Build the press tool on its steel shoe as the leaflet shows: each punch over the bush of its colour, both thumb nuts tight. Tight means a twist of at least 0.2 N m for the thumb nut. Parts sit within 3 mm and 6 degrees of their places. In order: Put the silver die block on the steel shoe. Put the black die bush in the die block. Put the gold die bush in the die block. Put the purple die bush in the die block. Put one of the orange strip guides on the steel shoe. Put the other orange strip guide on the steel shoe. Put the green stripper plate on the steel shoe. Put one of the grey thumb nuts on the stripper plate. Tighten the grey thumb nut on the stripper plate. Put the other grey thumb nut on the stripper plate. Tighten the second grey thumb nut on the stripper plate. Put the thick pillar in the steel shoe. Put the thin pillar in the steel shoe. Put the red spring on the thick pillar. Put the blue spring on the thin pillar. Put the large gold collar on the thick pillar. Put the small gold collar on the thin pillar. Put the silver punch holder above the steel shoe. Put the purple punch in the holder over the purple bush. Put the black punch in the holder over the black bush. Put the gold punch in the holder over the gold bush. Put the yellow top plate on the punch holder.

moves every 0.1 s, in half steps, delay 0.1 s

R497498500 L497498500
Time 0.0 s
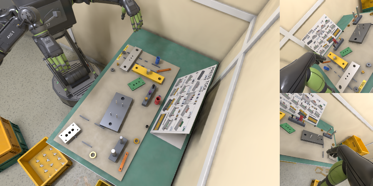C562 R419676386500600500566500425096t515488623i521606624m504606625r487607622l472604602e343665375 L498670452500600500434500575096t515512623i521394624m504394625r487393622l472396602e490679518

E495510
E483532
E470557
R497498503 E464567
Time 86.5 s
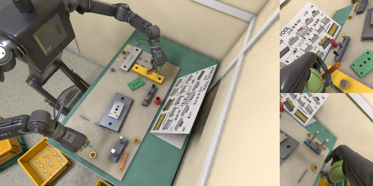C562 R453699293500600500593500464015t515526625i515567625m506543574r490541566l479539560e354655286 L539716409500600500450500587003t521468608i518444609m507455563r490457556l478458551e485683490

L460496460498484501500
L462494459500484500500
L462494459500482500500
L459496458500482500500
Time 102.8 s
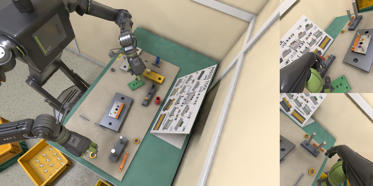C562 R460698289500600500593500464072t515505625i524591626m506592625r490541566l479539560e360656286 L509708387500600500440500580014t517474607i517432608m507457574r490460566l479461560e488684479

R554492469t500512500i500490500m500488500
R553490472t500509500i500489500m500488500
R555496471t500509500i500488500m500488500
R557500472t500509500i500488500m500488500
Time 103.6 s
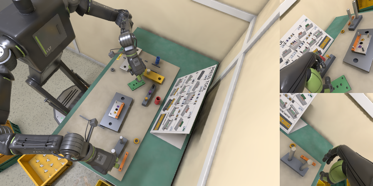C562 R486699274500600502593501464026t515526625i524567626m506567626r490541566l479539560e386661287 L509709387500600500440500580014t517474607i517432608m507457574r490460566l479461560e488685479

R555524480501502497500t500501500i500500499m501500500r500499500l500501500
R533528490i500502500m500501500l500500501
R513532500r500500501l500500501
R502546504499500498500m500501500e505514506
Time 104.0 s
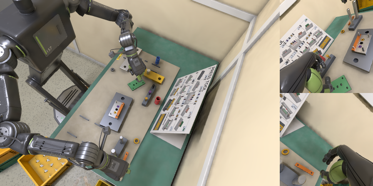C562 R497705270500600503593501463023t515528625i524566625m506566625r490540566l479539560e399663291 L510709387500600500440500580014t517474607i517432608m507457574r490460566l479461560e488685479

R499558503
R499568503
R500572504
R498558505
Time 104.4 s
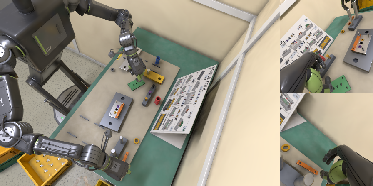C562 R497719270501600503593501463024t515528625i524566625m506566625r490540566l479539560e399668293 L509709387500600500440500580014t517474607i517432608m507457574r490460566l479461560e487684479

R498540505
R497520504
hold
hold
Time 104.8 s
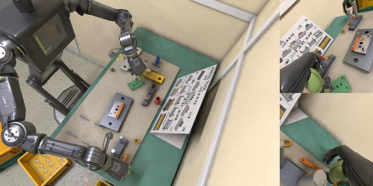C562 R497727271501600503593500463024t515528625i524566625m506566625r490540566l479539560e399672294 L509709387500600500440500580014t517474607i517432608m507457574r490460566l479461560e487684479

hold
hold
hold
R500496504
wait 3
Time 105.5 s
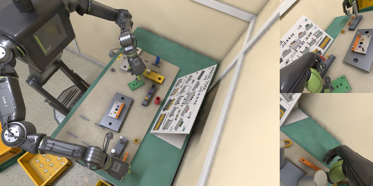C562 R497727271501600503593500463024t515528625i524566625m506566625r490540566l479539560e400672294 L509709387500600500440500580014t517474607i517432608m507457574r490460566l479461560e487684479

R499500503
R499504503
R499510503
R499512503
R499512503
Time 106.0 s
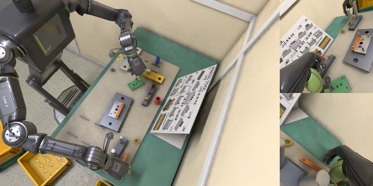C562 R497729271501600503593500463024t515528625i524566625m506566625r490540566l479539560e400673295 L509709387500600500440500580014t517474607i517432608m507457574r490460566l479461560e487684479

R499512503
R497512504
R496512502
R496514502
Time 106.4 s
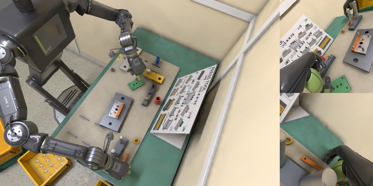C562 R497732271501600503593500463024t515528625i524566625m506566625r490540566l479539560e400674295 L509709387500600500440500580014t517474607i517432608m507457574r490460566l479461560e487684479

R498514501
R498512501
R498512501
R498510501
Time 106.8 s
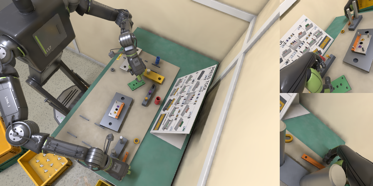C562 R497736271501600503593500463024t515528625i524566625m506566625r490540566l479539560e401676296 L509709387500600500440500580014t517474607i517432608m507457574r490460566l479461560e487684479

R497506504
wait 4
R499500503
R497502504
Rt501499499
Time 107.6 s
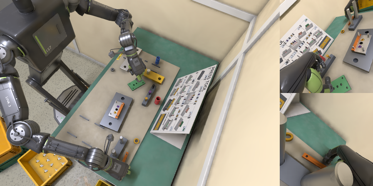C562 R497738271501600503593500463024t514528625i524566625m506566625r490540566l479539560e401676296 L509709387500600500440500580014t517474607i517432608m507457574r490460566l479461560e487684479

hold
hold
hold
Rt500505500i500498500m500498500r500500499l500500499
Rt501512498i499495499m500495499r500500497l500500497
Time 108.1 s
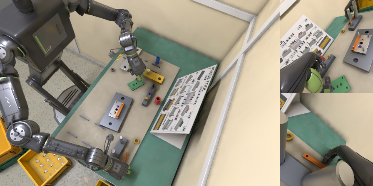C562 R497738271501600503593500463024t515527624i524566625m506566625r490540566l479539560e401676296 L509709387500600500440500580014t517474607i517432608m507457574r490460566l479461560e487684479

Rt501516496i499493498m500493498l501500497
Rt501513496i499493498m499493498r500500497
Rt501509497i500495499m499494498r500500497l501501498
R496500502i500495499l500500498
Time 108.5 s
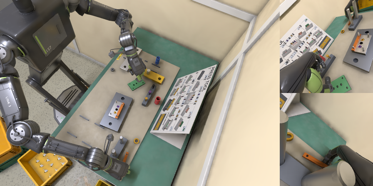C562 R497738271501600503593500463010t516537622i523562624m506563624r490540562l479539557e401677296 L509709387500600500440500580014t517474607i517432608m507457574r490460566l479461560e487684479

Rm500494498r500500497l500500498
Rt501509497i499494498m500494498l500500498
Rr500500497l500501498
Rl500501498
Rm500494498r499501498l500501498
hold
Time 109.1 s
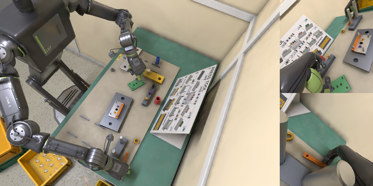C562 R497738271501600503593500463010t516537622i523561624m506562624r491540558l479540552e401677296 L509709387500600500440500580014t517474607i517432608m507457574r490460566l479461560e487684479

hold
Rr500502499l500501499
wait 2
R496498502
R496496502
R499494503
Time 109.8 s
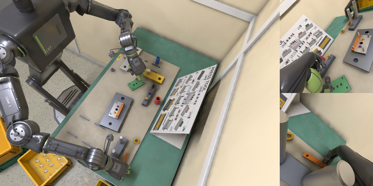C562 R497738271501600503593500463009t516537622i523561624m506562624r490542556l478542551e401677296 L510709387500600500440500580014t517474607i517432608m507457574r490460566l479461560e487684479

R499492503
R499490503
R498488501
R498492501i500497500
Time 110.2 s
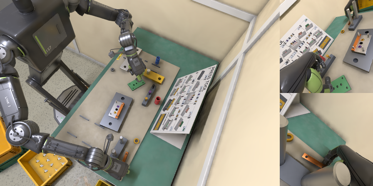C562 R497737271501600503593500463003t516540621i523558623m506559623r490542556l478542551e400676296 L509709387500600500440500580014t517474607i517432608m507457574r490460566l479461560e487684479

R499492503t500507498m500496499
hold
Rt501509497i500496499m500496499
Ri500495499m500495499
Rt501510497
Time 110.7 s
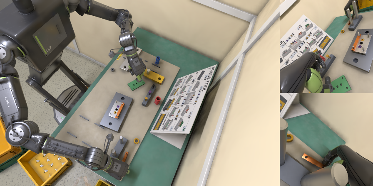C562 R497736271501600503593500463003t516540622i523557624m506558624r490542556l478542551e400676296 L509709387500600500440500580014t517474607i517432608m507457574r490460566l479461560e487684479

Rm499495498
R497502499t500512496i499495498m499495498
R496504497m499494498
R497504495
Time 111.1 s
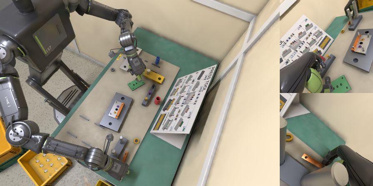C562 R497737271501600503593500463002t516540623i523556624m506557624r490542556l478542551e400676296 L509709387500600500440500580014t517474607i517432608m507457574r490460566l479461560e487684479

R496504488
R494502483
R493502481
R492504479
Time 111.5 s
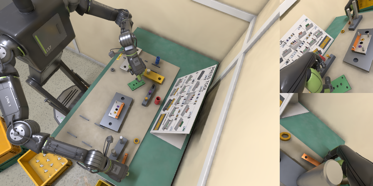C562 R497737269501600503593500463002t516540623i523556624m506557624r490542556l478542551e401676296 L510709388500600500440500580014t517474607i517432608m507457574r490460566l479461560e487684479

R489504478
R489502478
R489504477
R489504478
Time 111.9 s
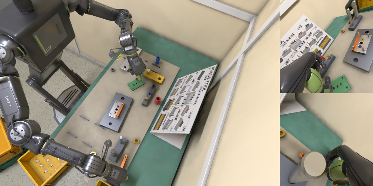C562 R496737265501600503593500463001t517540623i523556624m506557624r490542556l478542551e402676297 L509709387500600500440500580014t517474607i517432608m507457574r490460566l479461560e487684479

R488504481498500501500
R489504487
hold
hold
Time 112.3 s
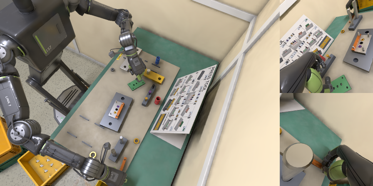C562 R495737262501600503593500464000t517541623i523554623m506557624r490542556l478542551e402676297 L510709387500600500440500580014t517474607i517432608m507457574r490460566l479461560e487684479

hold
Rt499509497i499498500m500496498l500500501
Rt498500499i500504501m500501499r500499502l500500503
Rt498489501i501511502m500508501r500498507l501498506
Rt498485502i501513502m500510502r500498508l501498507
Rt498484503i501511502r500499506
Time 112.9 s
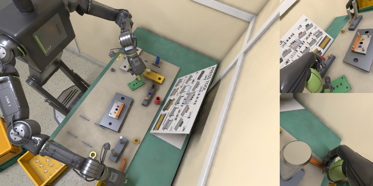C562 R494737261501600503593500463009t516537622i523561625m506562624r490541561l479540555e402676297 L509709387500600500440500580014t517474607i517432608m507457574r490460566l479461560e487684479

Rt499491501i500504500r500500502l500499503
Rt500498500i500501500r500500502
Rm501502500
Rt500501500m501502500
Rm500501500
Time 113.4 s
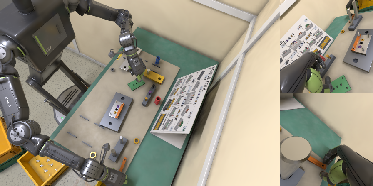C562 R494737261501600503593500463027t515525624i524568625m506567625r490540566l479539560e402676297 L509709387500600500440500580014t517474607i517432608m507457574r490460566l479461560e487684479

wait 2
R501478506e499488494
R504460512e496480488
R506454517e498482492
R506458522498500501500e501484497
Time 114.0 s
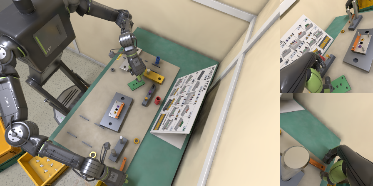C562 R495734262501600503593500463027t515526624i524568625m506568625r490540566l479539560e401674295 L509709387500600500440500580014t517474607i517432608m507457574r490460566l479461560e488685479

R508464530496500502500
R509468531496500502500
R503482521
hold
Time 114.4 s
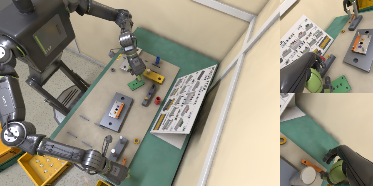C562 R497726267500600501593500463027t515526624i524568625m506568625r490540566l479539560e400671294 L510709387500600500440500580014t517474607i517432608m507457574r490460566l479461560e487684479

hold
hold
Rt500499500i500502500m500499499
Rt500491501i499511502m499491494
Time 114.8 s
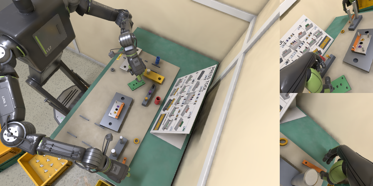C562 R497725268500600500593500463027t515526624i524568625m506568625r490540566l479539560e400670294 L509709387500600500440500580014t517474607i517432608m507457574r490460566l479461560e487684479

Rt500478502i497525502m499481478
Rt500469500i493531499m500480463
Rt500472497i493525496m501489462
Rm501496474
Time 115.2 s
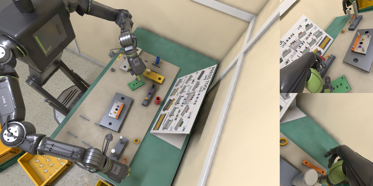C562 R497725268500600501593500463051t515505626i520593627m505548601r490540566l479539560e400670294 L509709387500600500440500580014t517474607i517432608m507457574r490460566l479461560e487684479

Rm501499489
Rm500499495
hold
R497498504t500515501i499489501
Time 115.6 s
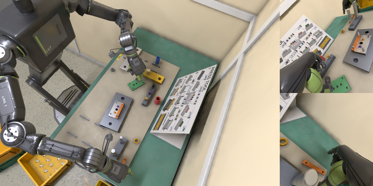C562 R497726268500600501593500463072t515488623i516606624m506544575r490540566l479539560e400670294 L509709387500600500440500580014t517474607i517432608m507457574r490460566l479461560e487684479

R497500504500498500500t500516500i499489502
R497506504502498499500t500514497i500487499
R498510505504498498500t500509492i500488491
R498514505504498498500t501511484i500488486
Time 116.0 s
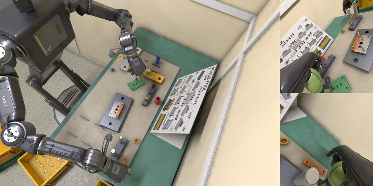C562 R497727268500600502593500464046t515506622i515590624m506544574r490540566l479539560e400671294 L509709387500600500440500580014t517474607i517432608m507457574r490460566l479461560e487684479

R499514503504498498500t501510486i501489485
R499514503504498498500t501511491i502490491
R499512503504498498500t501510497i502490496
R497512504505498497500t500505499i500494499
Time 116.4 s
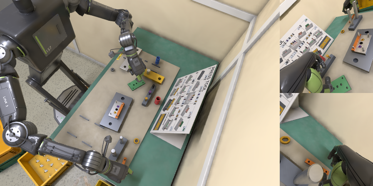C562 R497731269501600505594500466025t517519607i517574608m506544574r490540566l479539560e400673295 L509709387500600500440500580014t517474607i517432608m507457574r490460566l479461560e487684479

R497512504i500495500
R497512504504498498500i500497500
R499512503504498498500t500501500
R499512503504498498500t501503500
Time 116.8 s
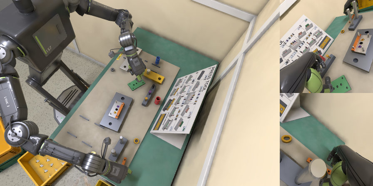C562 R497734269503600508595500467018t516523606i517568608m506544574r490540566l479539560e401674295 L509709387500600500440500580014t517474607i517432608m507457574r490460566l479461560e487684479

R499508503504498498500t500501500i500499500
R499502503t500503499i501495499m500500499r500500499l500500499
Rt500501500i500498500m500500501r500500499l501500500
R497498504t501505499i501496499m500500499r500500498l500500498
